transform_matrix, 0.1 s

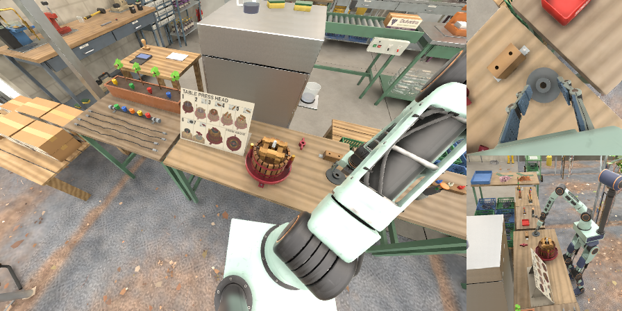R 438 -350 835, 25 -23 -94, -68 -74 0, 65. Base. Camera -9 145 1540, 56 8 -82, 14 -99 0
matrix: 0.694 -0.675 0.250 0.438 -0.633 -0.738 -0.235 -0.350 0.343 0.005 -0.939 0.835; gripper: 0.065
base: 0.000 0.000 0.000

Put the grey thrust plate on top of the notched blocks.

matrix: 0.694 -0.675 0.251 0.443 -0.633 -0.738 -0.236 -0.350 0.344 0.005 -0.939 0.818
